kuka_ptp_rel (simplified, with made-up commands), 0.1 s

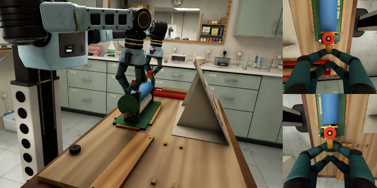R joints 96 47 -88 102 -81 97 -122, 457 -177 176, -7 2 -100, 100 -2 -7, 7, tips 18 -11 129, 19 13 130, -19 6 130, -19 -3 130. L joints 96 47 -89 103 -81 97 -123, 455 179 174, -7 -1 -100, -100 -1 7, 7, tips 19 10 129, 19 -14 130, -19 -4 131, -19 5 131. Torso joints 655. Base. Camera 666 -779 340, -25 93 -28, 96 28 6

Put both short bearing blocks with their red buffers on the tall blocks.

R: GRIP(0.0)
L: PTP_REL {A1 -0.01, A2 -0.08, A3 0.00, A4 -0.16, A5 -0.02, A6 0.00, A7 -0.08}
L: GRIP(0.0)
